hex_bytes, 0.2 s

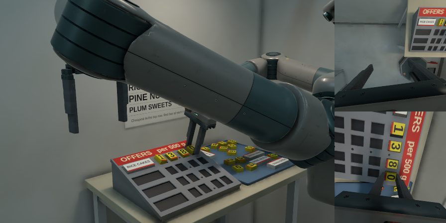R 93 397 1213, -19 95 24, -59 -31 75, 39. L -163 175 739, 0 100 0, 68 0 73, 128. Base. Camera 510, 0 20 98, 100 2 0

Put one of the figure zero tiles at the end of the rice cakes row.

7FE806828800800800BDD800800800800800800000800800800
